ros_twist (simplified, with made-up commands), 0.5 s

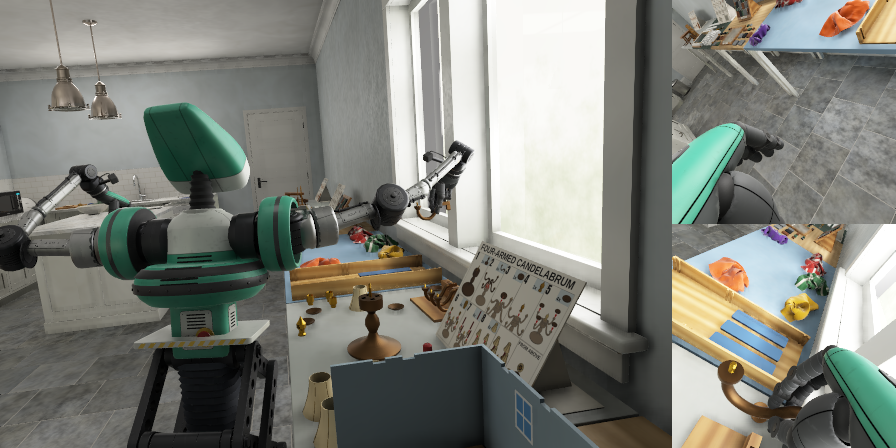R 447 -658 327, -4 18 -98, 97 23 0, 3, tips 15 37 124, 24 56 125, 6 54 125, -10 42 56, -22 42 51. L 380 417 353, 0 0 -100, -96 28 0, 96, tips 15 12 123, 21 -106 124, 4 -106 125, -13 -107 122, -28 -104 102. Base. Camera -1031 -440 538, 98 9 -16, 7 -99 -8

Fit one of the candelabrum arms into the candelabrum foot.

right_twist: {linear: {x: 0.000, y: 0.000, z: 0.000}, angular: {x: 0.00, y: 0.00, z: 0.00}}
right_gripper: {position: 0.000}
right_thumb: {thumb_x: 0.000, thumb_y: 0.000, thumb_z: 0.000}
right_index: {index_x: 0.000, index_y: 0.000, index_z: 0.000}
right_middle: {middle_x: 0.000, middle_y: 0.000, middle_z: 0.000}
right_ring: {ring_x: 0.000, ring_y: 0.000, ring_z: 0.000}
right_little: {little_x: 0.000, little_y: 0.000, little_z: 0.000}
left_twist: {linear: {x: 0.000, y: 0.000, z: 0.000}, angular: {x: 0.00, y: 0.00, z: 0.00}}
left_gripper: {position: 0.096}
left_thumb: {thumb_x: 0.000, thumb_y: 0.000, thumb_z: 0.000}
left_index: {index_x: 0.000, index_y: 0.000, index_z: 0.000}
left_middle: {middle_x: 0.000, middle_y: 0.000, middle_z: 0.000}
left_ring: {ring_x: 0.000, ring_y: 0.000, ring_z: 0.000}
left_little: {little_x: 0.000, little_y: 0.000, little_z: 0.000}
cmd_vel: {linear: {x: 0.013, y: 0.063}, angular: {z: -0.383}}
